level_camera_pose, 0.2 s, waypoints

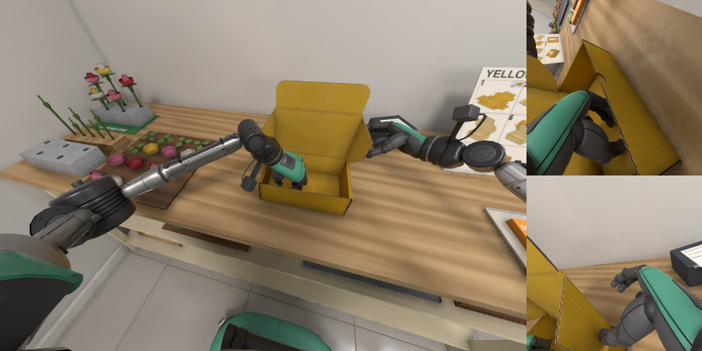R 259 301 402, -82 50 26, 24 -12 96, 68, tips 11 7 124, 24 91 126, 6 90 126, -10 40 66, -21 39 59. L 58 413 353, -3 94 34, -97 -11 22, 25, tips 15 -26 124, 24 -65 125, 6 -67 125, -10 -40 66, -22 -39 60. Base. Camera 1274, -3 72 69, 100 4 0
R565575351418550526524488596068t500500500i500500500m500500500r500500500l500500500 L515603338497594534403489522025t500500500i500500500m500500500r500500500l500500500 B500500500

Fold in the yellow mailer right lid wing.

R559574352421549536536489593076t506493500 L514607338495594533403487521034t500500499i504481503
